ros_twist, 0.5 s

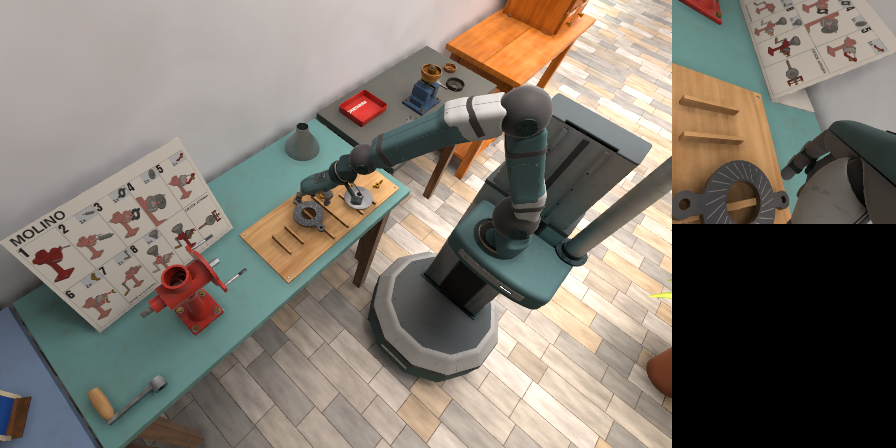R 365 -446 77, -8 -10 -99, 68 -73 2, 40, tips 15 10 126, 15 86 126, 6 44 74. Base. Camera 835 3 944, -44 -34 -83, -70 71 9

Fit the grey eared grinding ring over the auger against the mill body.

twist: {linear: {x: 0.001, y: -0.007, z: -0.004}, angular: {x: -0.06, y: 0.08, z: 0.14}}
gripper: {position: 0.070}
thumb: {thumb_x: -0.001, thumb_y: -0.014, thumb_z: -0.004}
index: {index_x: 0.001, index_y: 0.015, index_z: -0.004}
middle: {middle_x: 0.000, middle_y: 0.000, middle_z: 0.000}
cmd_vel: {linear: {x: 0.000, y: 0.000}, angular: {z: 0.000}}
